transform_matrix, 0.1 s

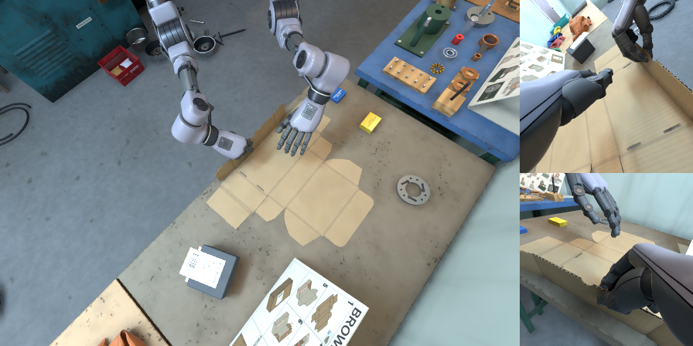R 598 -18 63, -24 39 -89, 68 72 13, 0, tips 15 41 125, 21 54 125, 5 51 126, -12 42 56, -28 39 51. L 620 153 105, 0 0 -100, -65 76 0, 17, tips 57 -96 83, 29 -133 107, 5 -123 122, -18 -124 114, -42 -114 93. Base. Camera 994 -25 802, -35 3 -93, 22 97 -5
right matrix: -0.688 0.684 -0.242 0.598 0.574 0.718 0.395 -0.018 0.444 0.133 -0.886 0.063; gripper: 0.000; thumb: 0.015 0.041 0.125; index: 0.021 0.054 0.125; middle: 0.005 0.051 0.126; ring: -0.012 0.042 0.056; little: -0.028 0.039 0.051
left matrix: -0.761 -0.649 0.000 0.620 -0.649 0.761 -0.001 0.153 0.001 -0.001 -1.000 0.105; gripper: 0.017; thumb: 0.057 -0.096 0.083; index: 0.029 -0.133 0.107; middle: 0.005 -0.123 0.122; ring: -0.018 -0.124 0.114; little: -0.042 -0.114 0.093
base: 0.000 0.000 0.000

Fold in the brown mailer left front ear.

right matrix: -0.688 0.683 -0.243 0.598 0.574 0.718 0.394 -0.018 0.444 0.132 -0.886 0.063; thumb: 0.021 0.081 0.102; index: 0.019 0.035 0.115; middle: 0.005 0.031 0.113; ring: -0.011 0.041 0.057; little: -0.027 0.039 0.051
left matrix: -0.761 -0.649 0.000 0.620 -0.649 0.761 -0.001 0.153 0.000 -0.001 -1.000 0.105; gripper: 0.000; thumb: 0.034 -0.081 0.095; index: 0.026 -0.111 0.121; middle: 0.005 -0.040 0.067; ring: -0.011 -0.035 0.065; little: -0.026 -0.035 0.068
